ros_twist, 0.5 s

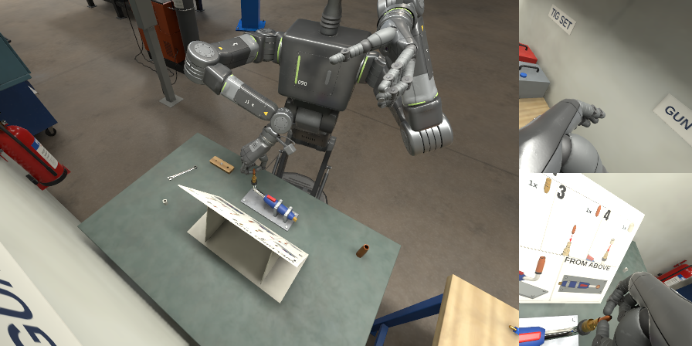R 422 -82 183, 0 0 -100, 73 -68 0, 3, tips 19 33 106, 19 56 108, 7 45 63, -10 43 56, -22 42 51. L 490 152 658, 76 -57 -31, -61 -80 -4, 96, tips 15 12 123, 21 -106 124, 4 -106 125, -13 -107 122, -28 -104 102. Base. Camera 916 159 878, -57 -25 -79, -42 91 1

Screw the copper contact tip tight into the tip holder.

right_twist: {linear: {x: 0.004, y: 0.000, z: 0.000}, angular: {x: 0.00, y: -0.01, z: 2.08}}
right_gripper: {position: 0.004}
right_thumb: {thumb_x: -0.003, thumb_y: 0.002, thumb_z: 0.000}
right_index: {index_x: -0.002, index_y: 0.007, index_z: 0.000}
right_middle: {middle_x: 0.000, middle_y: -0.002, middle_z: 0.016}
right_ring: {ring_x: 0.000, ring_y: -0.007, ring_z: 0.016}
right_little: {little_x: 0.001, little_y: -0.004, little_z: 0.011}
left_twist: {linear: {x: -0.001, y: -0.003, z: 0.000}, angular: {x: 0.00, y: 0.00, z: 0.00}}
left_gripper: {position: 0.096}
left_thumb: {thumb_x: 0.000, thumb_y: 0.000, thumb_z: 0.000}
left_index: {index_x: 0.000, index_y: 0.000, index_z: 0.000}
left_middle: {middle_x: 0.000, middle_y: 0.000, middle_z: 0.000}
left_ring: {ring_x: 0.000, ring_y: 0.000, ring_z: 0.000}
left_little: {little_x: 0.000, little_y: 0.000, little_z: 0.000}
cmd_vel: {linear: {x: 0.000, y: 0.000}, angular: {z: 0.000}}
